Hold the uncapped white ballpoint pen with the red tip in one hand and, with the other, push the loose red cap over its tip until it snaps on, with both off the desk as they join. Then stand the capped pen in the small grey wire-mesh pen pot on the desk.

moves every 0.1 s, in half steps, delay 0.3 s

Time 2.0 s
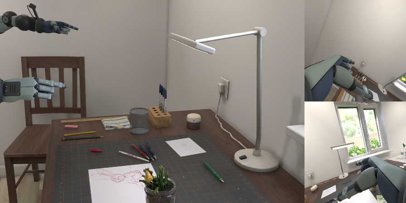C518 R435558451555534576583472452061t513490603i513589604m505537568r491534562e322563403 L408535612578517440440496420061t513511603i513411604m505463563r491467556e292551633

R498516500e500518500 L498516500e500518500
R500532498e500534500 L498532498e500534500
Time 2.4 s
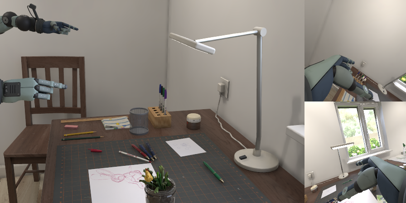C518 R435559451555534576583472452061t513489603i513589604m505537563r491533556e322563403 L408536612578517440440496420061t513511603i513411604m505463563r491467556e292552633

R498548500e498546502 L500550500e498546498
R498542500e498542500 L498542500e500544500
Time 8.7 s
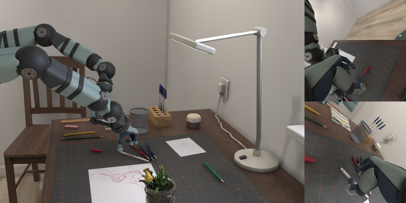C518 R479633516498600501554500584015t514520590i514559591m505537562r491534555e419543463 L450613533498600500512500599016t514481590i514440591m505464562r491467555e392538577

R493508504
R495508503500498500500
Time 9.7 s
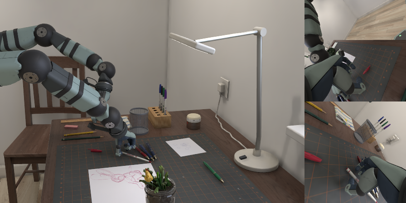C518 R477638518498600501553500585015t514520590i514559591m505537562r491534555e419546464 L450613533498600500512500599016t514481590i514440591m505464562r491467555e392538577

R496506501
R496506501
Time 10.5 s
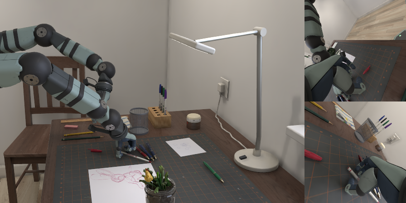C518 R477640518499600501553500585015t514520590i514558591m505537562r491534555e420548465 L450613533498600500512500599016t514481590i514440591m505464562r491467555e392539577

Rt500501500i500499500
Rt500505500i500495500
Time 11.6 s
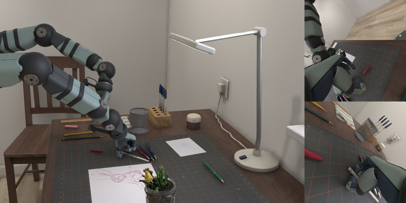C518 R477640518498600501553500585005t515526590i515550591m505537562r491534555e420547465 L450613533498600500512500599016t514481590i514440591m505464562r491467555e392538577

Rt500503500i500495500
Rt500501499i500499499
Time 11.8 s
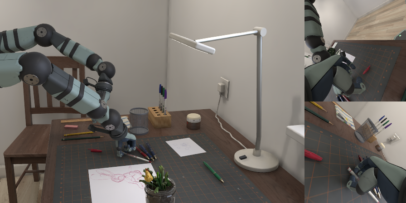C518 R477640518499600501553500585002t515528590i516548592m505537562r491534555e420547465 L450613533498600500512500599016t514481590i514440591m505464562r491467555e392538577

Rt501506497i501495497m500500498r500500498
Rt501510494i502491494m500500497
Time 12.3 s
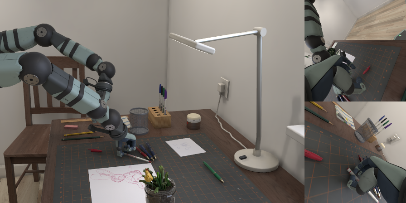C518 R477640518498600501553500585000t515529590i516545591m505537562r491534555e420547465 L450613533498600500512500599016t514481590i514440591m505464562r491467555e392538577

R498500500r500500498
Rm500500497r500500498
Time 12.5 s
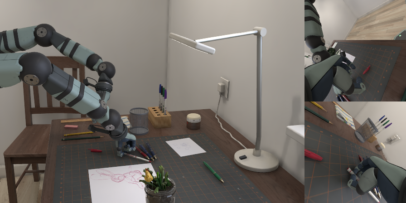C518 R477640518498600501553500585000t515530589i516545591m505537560r491534553e420548465 L450613533498600500512500599016t514481590i514440591m505464562r491467555e392538577

hold
Rm500500498r500500498
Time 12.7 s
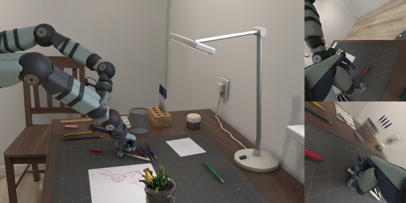C518 R477640518498600501553500585000t514531589i516545591m505537558r491534552e420548465 L450613533498600500512500599016t514481590i514440591m505464562r491467555e392538577

Rt502511495m500500498r500501498
hold
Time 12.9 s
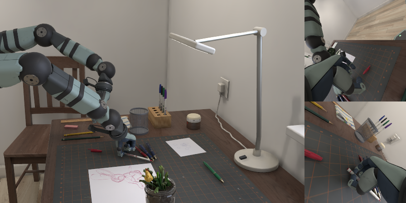C518 R477640518498600501553500585000t514531589i516544591m505537557r491534551e420548465 L450613533498600500512500599016t514481590i514440591m505464562r491467555e392538577

Rm500501498r500501498
hold
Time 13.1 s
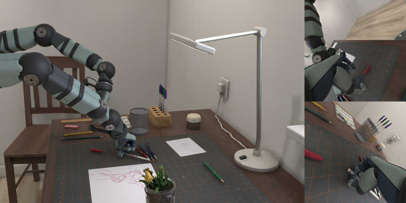C518 R477640518498600501553500585000t514531589i516544591m505537555r491534550e420548465 L450613533498600500512500599016t514481590i514440591m505464562r491467555e392538577

hold
R498492500 L498500498
R496482499 L498502498
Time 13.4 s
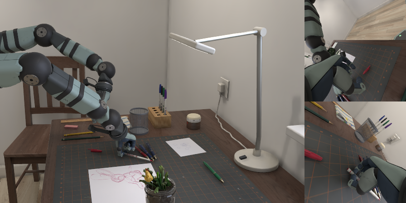C518 R477640518498600501553500585000t514531589i516544591m505537553r491535548e420548465 L450613533498600500512500599016t514481590i514440591m505464562r491467555e392538577

R491466494500500498500t502512494i502488492r500501499 L499504494
R481452488499498496500 L500508492
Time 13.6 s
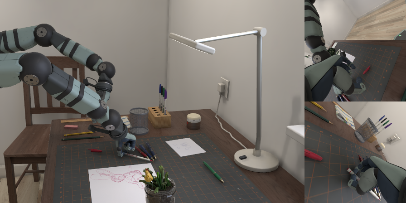C518 R477640518498600501553500585000t514531589i516544591m505538553r491536548e420548465 L450613533498600500512500599016t514481590i514440591m505464562r491467555e392539577

R464440473497496496500 L501512487
R449434460497494495500 L503514485
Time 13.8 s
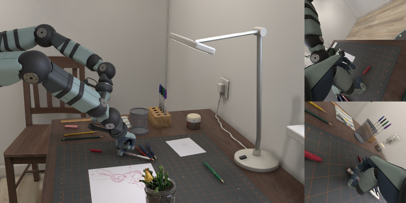C518 R477638518498600500553500585000t514531589i516544591m505538553r491536548e419546464 L450614533498600500512500599016t514481590i514440591m505464562r491467555e392539577

R441434451497494495500 L503516483
R436440448497492495500 L505518483
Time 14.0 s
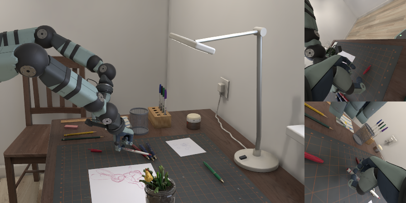C518 R474632516500600500552500586000t514531589i517544591m505538553r491536547e419541462 L450615532498600500512500599016t514481590i514440591m505464562r491467555e393540576

R433440453496490493500 L505520485
R430440459496490491500 L503518485
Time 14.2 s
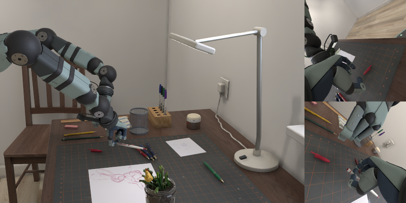C518 R468625511502600499550500587000t514531589i517544591m505538553r491536547e416532457 L451617530498600500512500599016t514481590i514440591m505464562r491467555e393542575

R427440472494486489500e450444457 L503518487
R426442489491480486500e451448471 L501518487
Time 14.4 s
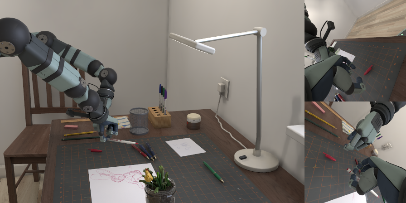C518 R462619505505600498547500588000t514531589i517544591m505538553r491536547e412524451 L452619528498600500512500599016t514481590i514440591m505464562r491467555e394545573

R431452512490476482500 L502520489
R440464535490476480500 L502520489
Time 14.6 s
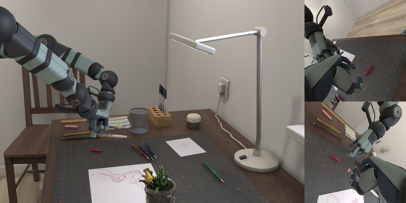C518 R454613501509600497544499590000t514531589i517544591m505538553r491536547e406517445 L453621526498600500512500599016t514481590i514440591m505464562r491467555e394548571

R452474553488476480500 L502522491
R461482559488476480500 L503522493
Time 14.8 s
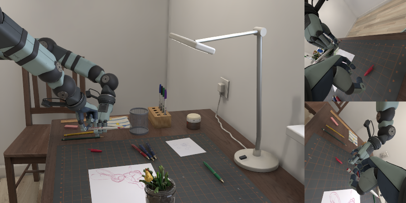C518 R447607501516599494536500593000t514531589i517544591m505538553r491536547e400511441 L453623524498600500512500599016t514481590i514440591m505464562r491467555e395551570

R469488557490478482500 L499520496
R476492550495482485500 L498516498
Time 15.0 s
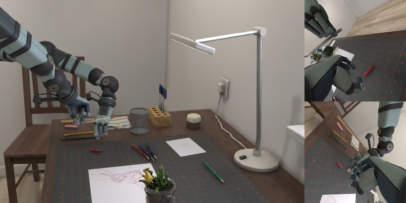C518 R441603505524597492528501596000t514531589i517544591m505538553r491536547e397506443 L454626523498600500512500599016t514481590i514440591m505464562r491467555e395554568

R481494537496486489500 L496512501
R487496525496490493500 L496508501
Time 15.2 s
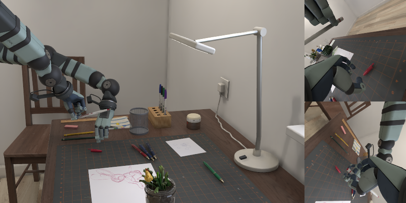C518 R438602512531594490519504598000t514531589i517544591m505538553r491536547e396503449 L454628523498600500512500599016t514481590i514440591m505464562r491467555e395558567

R491496516
R495498507500498498500
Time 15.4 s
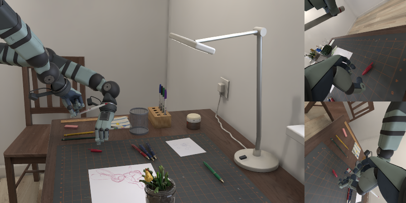C518 R436601517537592491513505599000t514531589i517544591m505538553r491536547e396501454 L454630522498600500512500599016t514481590i514440591m505464562r491467555e395560566

L496498501
Rt503511494i502488491
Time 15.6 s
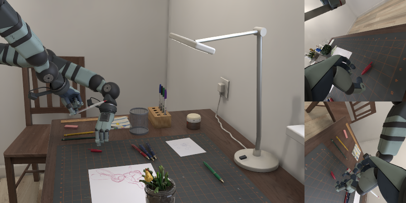C518 R435601519540591491510506599000t514531589i517544591m505538553r491536547e395501457 L455631522498600500512500599016t514481590i514440591m505464562r491467555e395562566

hold
hold
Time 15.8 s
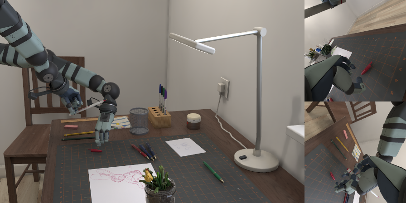C518 R435601519540591491510506599000t514531589i517544591m505538553r491536547e395500458 L455631522498600500512500599016t514481590i514440591m505464562r491467555e394562565

hold
hold
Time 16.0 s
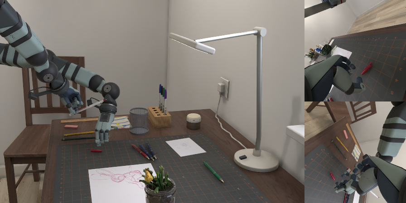C518 R435601519540591491510506599000t514531589i516544591m505538553r491536547e395500458 L455631522498600500512500599016t514481590i514440591m505464562r491467555e394562565

L492496502
L490496502
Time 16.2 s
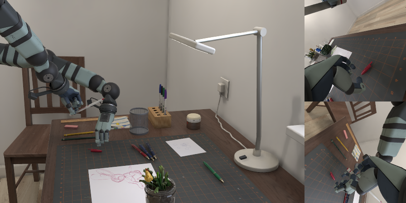C518 R435601519540591491510506599000t515531589i516544591m505538553r491536547e395500458 L455631522498600500512500599016t514481590i514440591m505464562r491467555e394562565

hold
hold
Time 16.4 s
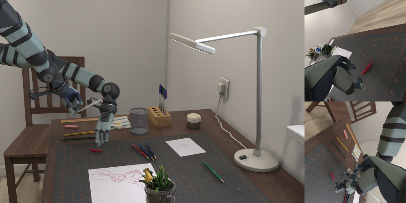C518 R435601519540591491510506599000t515531589i516544591m505538553r491536547e395500458 L454631522498600500512500599016t514481590i514440591m505464562r491467555e394562565

hold
hold
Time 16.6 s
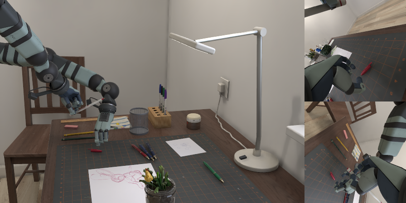C518 R435601519540591491510506599000t515531589i516544591m505538553r491536547e395500458 L454631522498600500512500599016t514481590i514440591m505464562r491467555e395560566

L492502500
L488504500500502498500
L488506500
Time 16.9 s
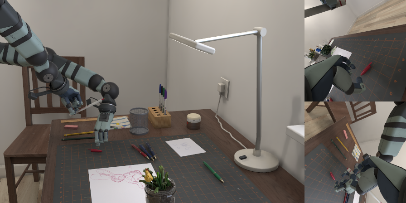C518 R435601519540591491510506599000t515531589i516544591m505538553r491536547e395500458 L454631523498600500512500599016t514481590i514440591m505464562r491467555e395560566

L487506499
L487508499
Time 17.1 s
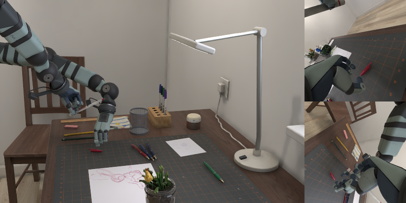C518 R435601519540591491510506599000t515531589i516544591m505538553r491536547e395500458 L453631522498600500512500599016t514481590i514440591m505464562r491467555e395560566

L490506500
L490506500
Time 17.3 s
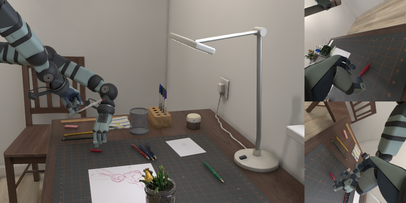C518 R435601519540591491510506599000t515531589i516544591m505538553r491536547e395500458 L452632522499600500513500599016t514481590i514440591m505464562r491467555e395559567

L490506500
L490508500
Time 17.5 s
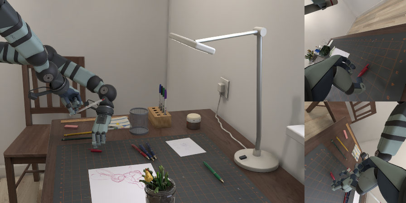C518 R435601519540591491510506599000t515531589i516544591m505538553r491536547e395500458 L451633522499600500513500599016t514481590i514440591m505464562r491467555e395558567

L490508500
L489508498
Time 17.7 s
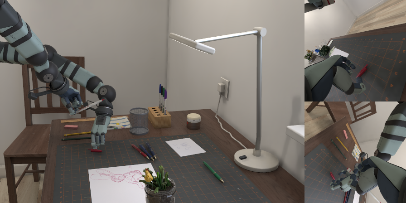C518 R435601519540591491510506599000t515531589i516544591m505538553r491536547e395500458 L451634522499600500513500599016t514481590i514440591m505464562r491467555e395558567

L494508499
L496510499
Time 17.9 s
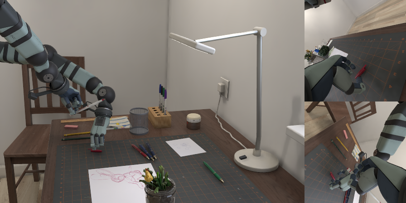C518 R435601519540591491510506599000t515531589i516544591m505538553r491536547e395500458 L450635522499600500513500599016t514481590i514440591m505464562r491467555e395558568

L496510501
L496508501
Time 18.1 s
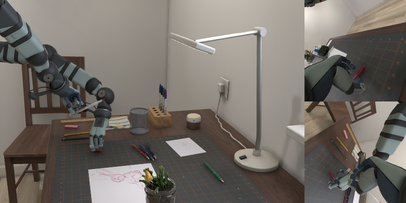C518 R435601519540591491510506599000t515531589i516544591m505538553r491536547e395500458 L449636522499600500513500599016t514481590i514440591m505464562r491467555e395558568

L496508501
L496506501
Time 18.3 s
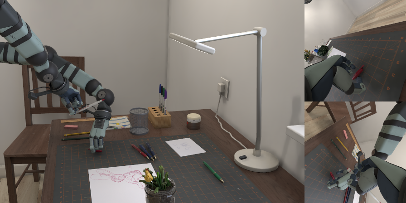C518 R435601519540591491510506599000t515531589i516544591m505538553r491536547e395500458 L449637521499600500513500599016t514481590i514440591m505464562r491467555e395559567

L496504501
L496504501
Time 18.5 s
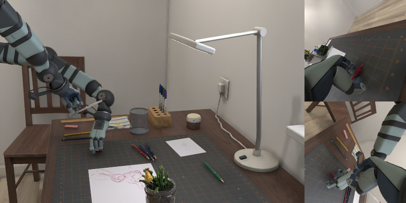C518 R435601519540591491510506599000t515531589i516544591m505538553r491536547e395500458 L449638521498600500513500599016t514481590i514440591m505464562r491467555e395560567

L496506501
L496508501
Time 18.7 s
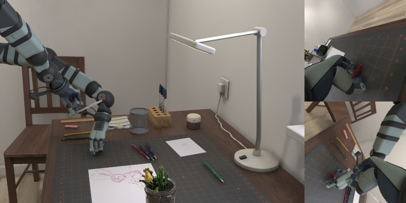C518 R435601519540591491510506599000t515531589i516544591m505538553r491536547e395501458 L449639522499600500513500599016t514481590i514440591m505464562r491467555e395561567

L496498501
hold
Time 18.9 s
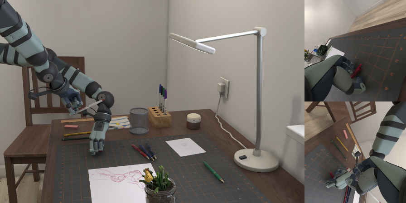C518 R435600519540591491510506599000t515531589i516544591m505538553r491536547e395500458 L449640521499600500513500599016t514481590i514440591m505464562r491467555e395561567

hold
Li500500501
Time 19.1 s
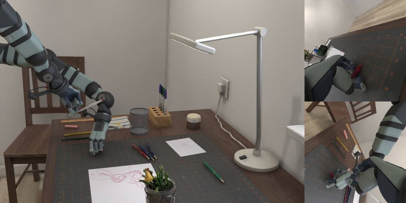C518 R435600519540591491510506599000t515531589i516544591m505538553r491536547e395500458 L449640521499600500513500599016t514481590i514441590m505464562r491467555e395562567

hold
hold
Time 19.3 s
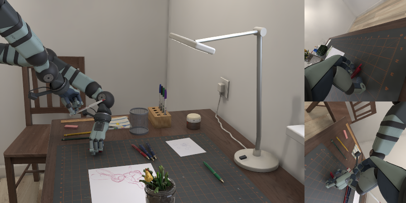C518 R435601519540591491510506599000t515531589i516544591m505538553r491536547e395501458 L449640521499600500513500599016t514481590i514440591m505464562r491467555e395561567

Lt500497500i500502500
Rt501511495 Lt501495500i501505500
hold
Li500505500
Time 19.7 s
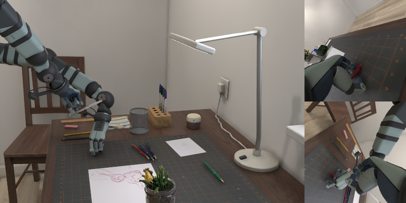C518 R435601519540591491510506599000t515531589i516544591m505538553r491536547e395501458 L449640521499600500513500599016t514481590i514441591m505464562r491467555e395561567

Lt500498500i500504500
Li500504501
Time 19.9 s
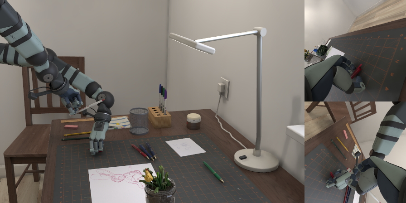C518 R435601519540591491510506599000t515531589i516544591m505538553r491536547e395501458 L449640521499600500513500599012t514478590i515443591m505464562r491467555e395561567

Lt500498500i500504501
Lt500497500i500504501
